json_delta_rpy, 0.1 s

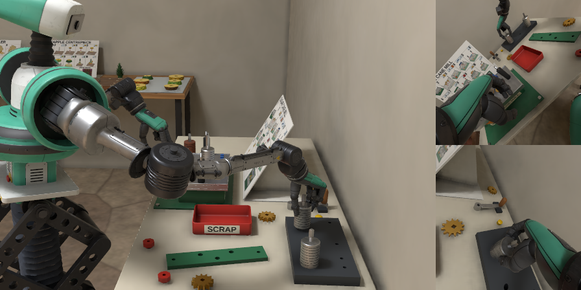R 609 -419 89, 0 1 -100, 99 16 1, 38, tips 15 19 124, 24 72 125, 6 72 125, -9 41 58, -21 41 53. L 358 14 171, 0 0 -100, -69 72 1, 33, tips 15 -23 125, 23 -71 125, 6 -71 125, -10 -40 66, -21 -39 60. Base. Camera -229 -1325 692, 50 81 -33, 85 -52 0

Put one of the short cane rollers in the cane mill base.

{"right": {"position": {"x": -0.4, "y": 0.8, "z": 22.3}, "grip": 0.24}, "left": {"position": {"x": -0.4, "y": -0.5, "z": -0.1}}}
